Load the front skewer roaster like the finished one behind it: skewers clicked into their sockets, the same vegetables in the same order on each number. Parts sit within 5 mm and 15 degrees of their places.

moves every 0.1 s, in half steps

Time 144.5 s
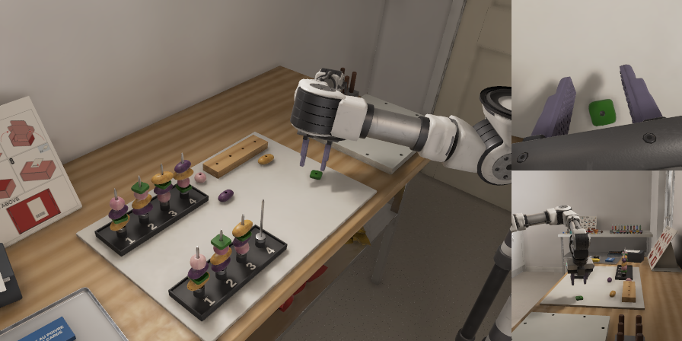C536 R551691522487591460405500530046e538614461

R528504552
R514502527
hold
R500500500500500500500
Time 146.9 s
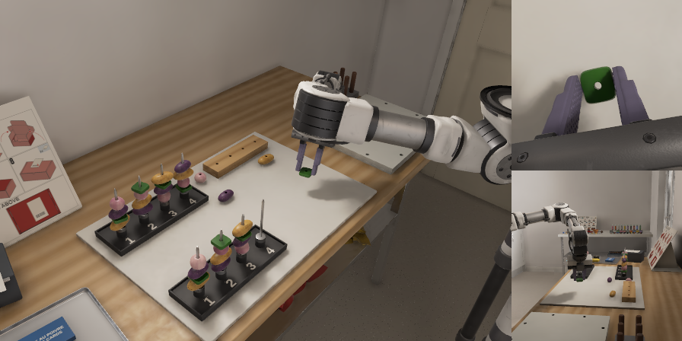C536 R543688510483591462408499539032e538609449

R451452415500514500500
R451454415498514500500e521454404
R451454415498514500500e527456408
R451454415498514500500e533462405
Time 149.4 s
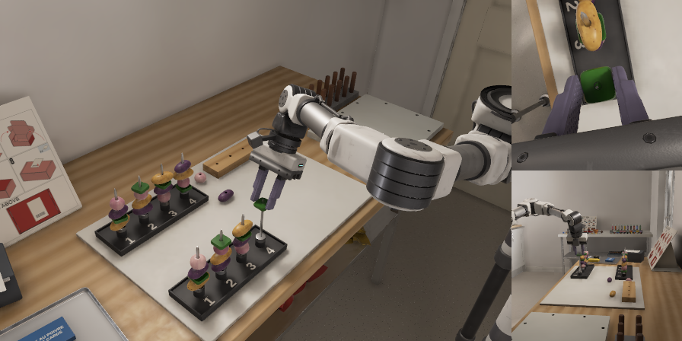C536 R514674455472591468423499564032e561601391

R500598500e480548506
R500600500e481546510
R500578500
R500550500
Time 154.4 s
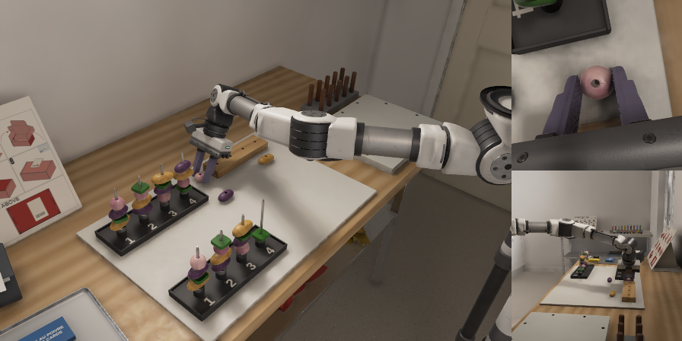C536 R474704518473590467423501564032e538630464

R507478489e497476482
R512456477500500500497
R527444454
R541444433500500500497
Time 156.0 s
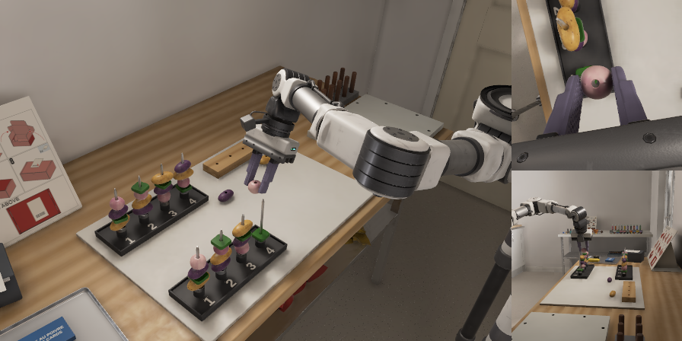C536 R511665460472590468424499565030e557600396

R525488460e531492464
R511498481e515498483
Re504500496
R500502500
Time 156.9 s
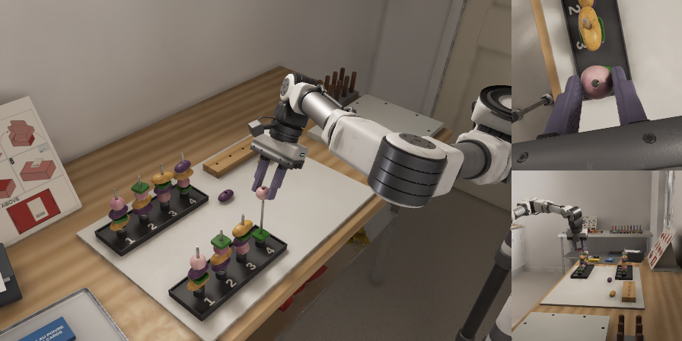C536 R514665456472591468423499564030e562599391

R502524500
R500550500
R500576500e486536501
R500592500e484542503
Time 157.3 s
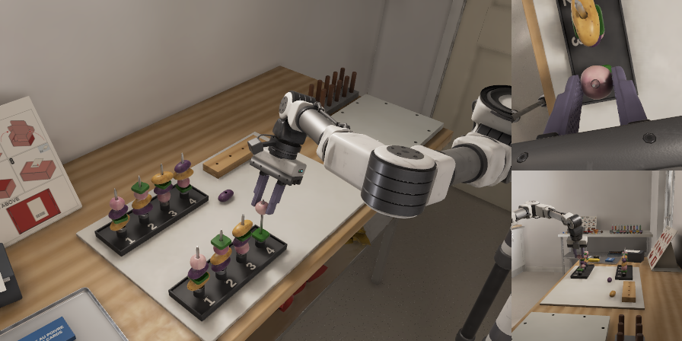C536 R514678456472591468423499564030e560604391

R500592500e484544505
R500570500
R500544500
R502520500
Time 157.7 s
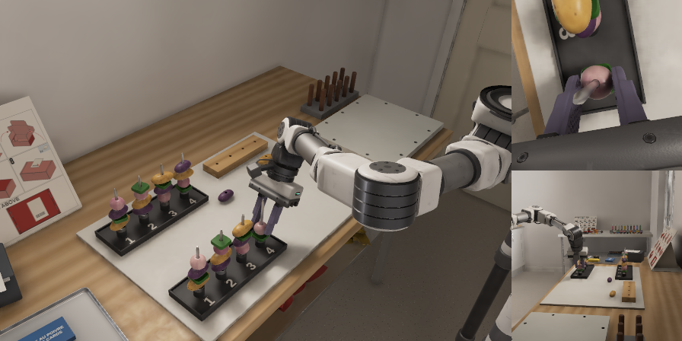C536 R514691456472590468423500564030e557612392

R502506500
R500500500
hold
R500500500502500500515
hold
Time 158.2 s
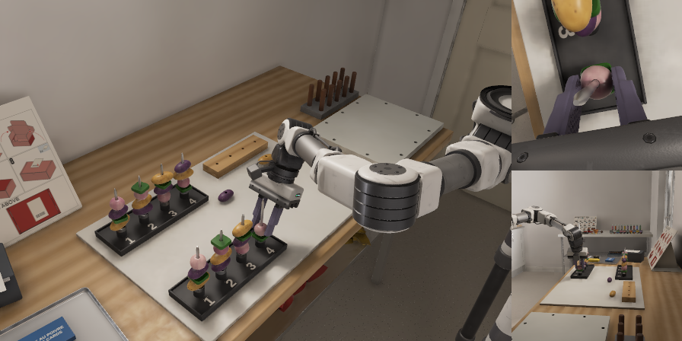C536 R514691456472591468423499564031e557612392

hold
hold
R500496502
R507482512
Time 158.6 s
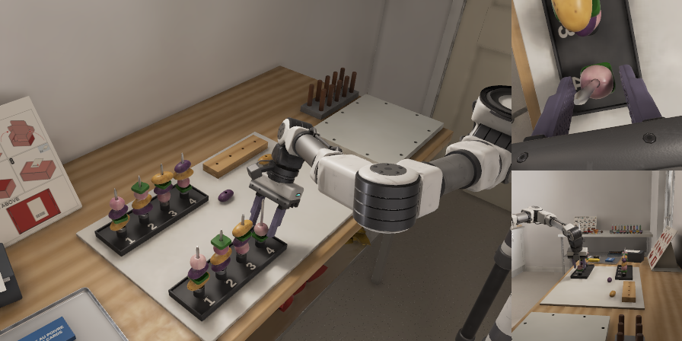C536 R515691456472591468423499564045e557612392

R514470527
R518472557
R517480585498500500497
R514490603498502498500e446498586
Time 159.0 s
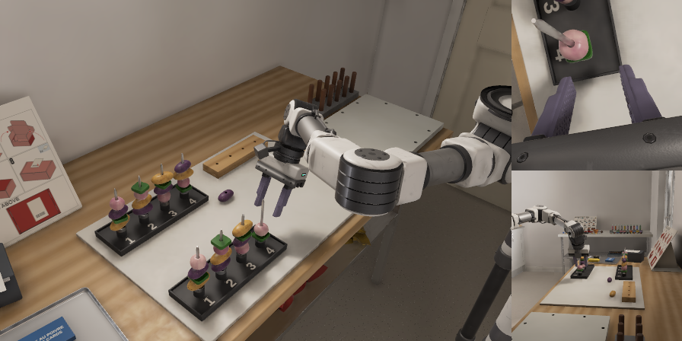C536 R518685470472591468424499565045e552611400

R512496607500504498500
R508498608500506500497
R506502610500510502500
R502504610500512500500
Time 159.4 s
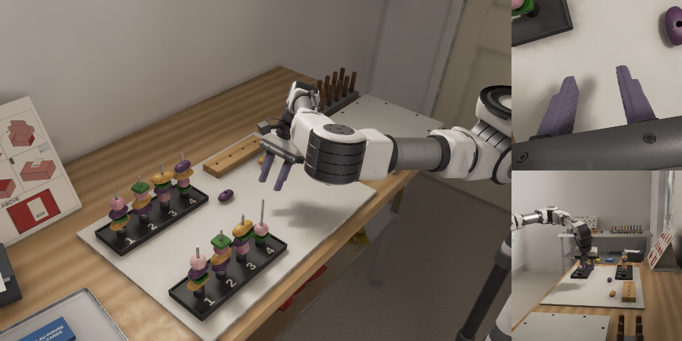C536 R520685494471590469427500569039e542613421

R500506610502512500500e475510598
R500506608502512500500e482510600
R498508608500512500500e488510599
R496510609500512500500e494514601
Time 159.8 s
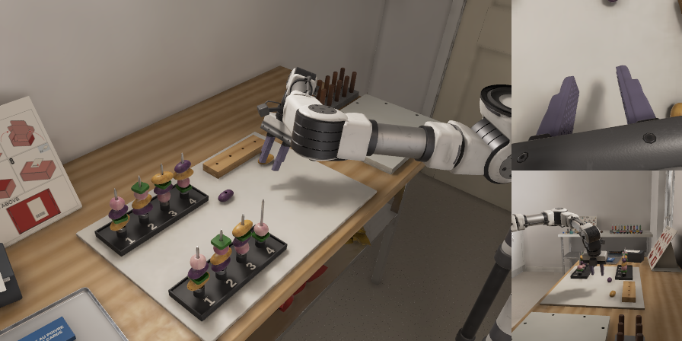C536 R520687517469591471433501575039e537616442

R496512611502512502500e500518600
R498512608502508502500e505518598
R498512602e511516597
R500510584e514510581
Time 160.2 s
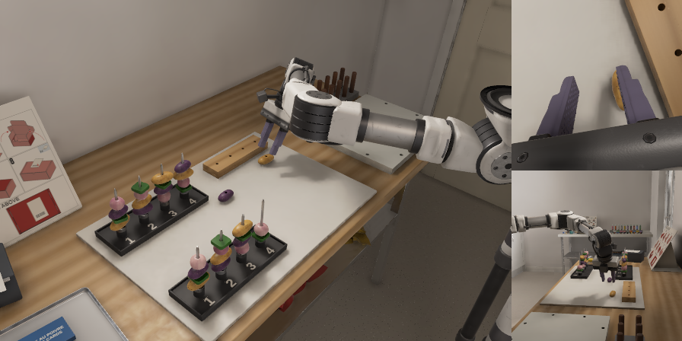C536 R519690537468591473437501577039e538619464

R501508560e512508557
R500504530e506508528
hold
R500500500
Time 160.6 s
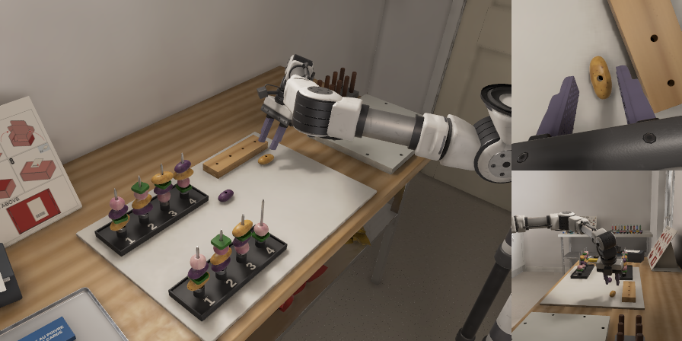C536 R519691545467591473437500577039e540621472

hold
hold
hold
R500534500500498500497
R500564500
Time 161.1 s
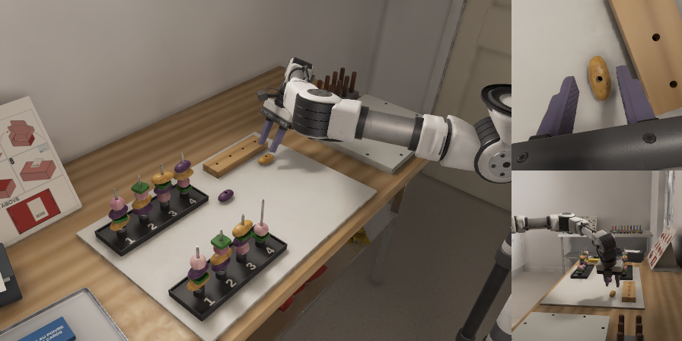C536 R519695545468591473436500577039e540622472

R498568498
R498546500
R500524500500500500497
hold
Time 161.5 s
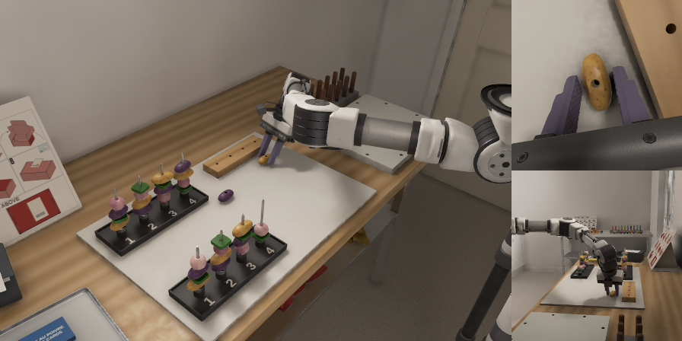C536 R519704545468591472436500577033e540628473

R500500500500500500497
Re500490500
R500500500500500500497
hold
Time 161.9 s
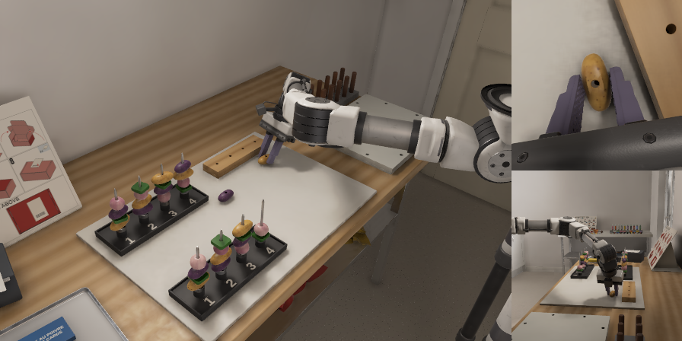C536 R519704545467590472436500577027e540627473

R502500500500500500497
hold
R500496498500500500497
R499480488500498500500
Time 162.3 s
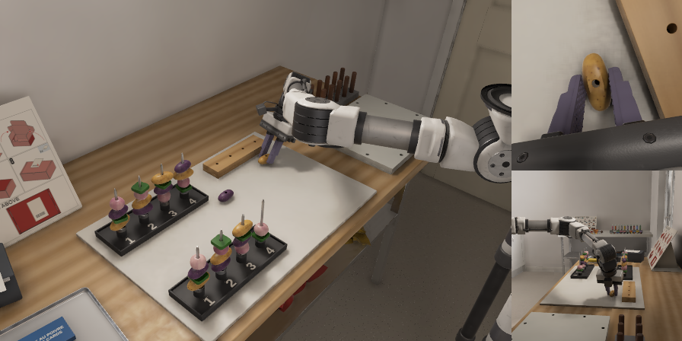C536 R519703544468590472436500577025e540627473

R498460474500498500497
R496452444502496500500
R495452414500494500497
R494456398500492500500e489462403
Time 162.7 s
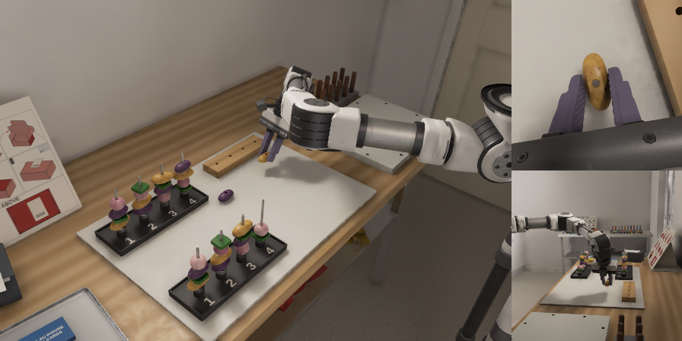C536 R519693531468591472433500575024e538622461

R496458396500492500500
R496460396498492498500
R494458396498492498500
R494460396500492498500e512466399
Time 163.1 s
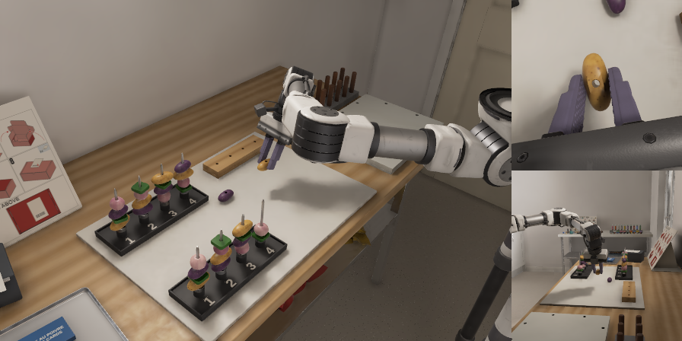C536 R518685512470591471430500571024e538615440

R494458396500492500500
R494458396498492500500
R494460396498492500500
R492458398500492500500e539468407
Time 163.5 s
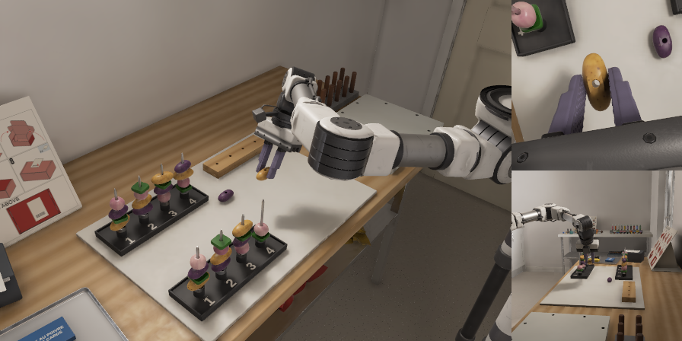C536 R516675487471591469425499567024e543609419

R492458398500494498500e545468410
R490458396498496498500e551472410
R490462398498496500500e554478418
R491466410e553480428
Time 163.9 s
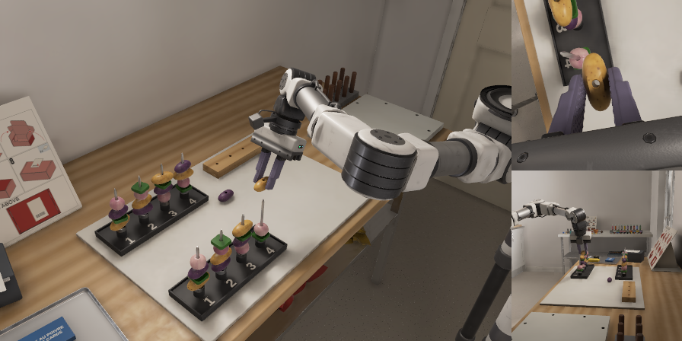C536 R514666465472591468423499564024e554603400

R492472426e546488442
R494486452e531492464
R496498476
hold
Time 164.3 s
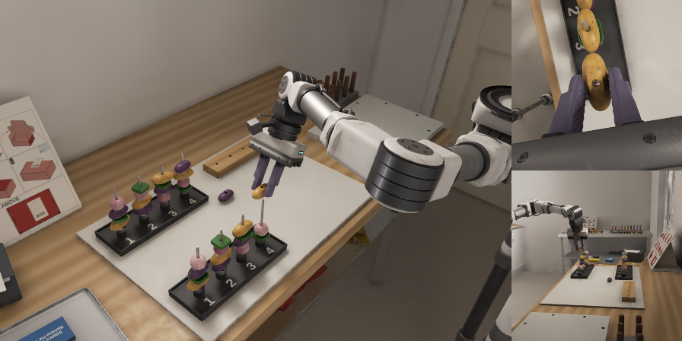C536 R513664456472591468423499564024e561601391

hold
R500500500
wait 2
R504504500
R508510499
